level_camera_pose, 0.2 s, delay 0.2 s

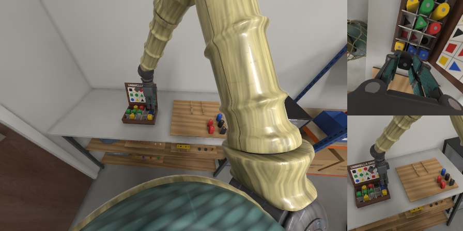R -152 514 606, 0 100 -6, 8 6 100, 30. Base. Head -24 46. Camera 661, 0 72 70, 100 0 0
R462629402500600494508506600030 B500500500 E500500

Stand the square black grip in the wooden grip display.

R439629411500600492508508599001
